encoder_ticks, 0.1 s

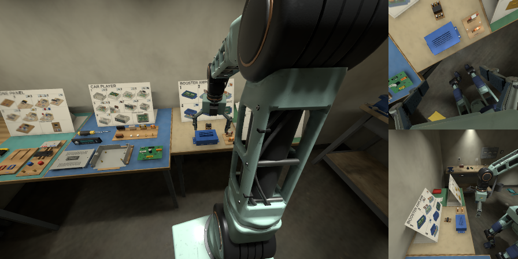R joints 9 10 -2 112 0 58 10, 433 -79 210, -1 0 -100, -36 -93 0, 138. Torso joints 377. Base. Head -14 44. Camera 0 115 665, 70 -17 -69, -24 -97 0
2155,2165,2027,3321,2052,2711,2159,138,377,0,0,2048,1888,2548

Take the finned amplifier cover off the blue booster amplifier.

2143,2196,2014,3302,2057,2695,2264,138,377,0,0,2048,1887,2547
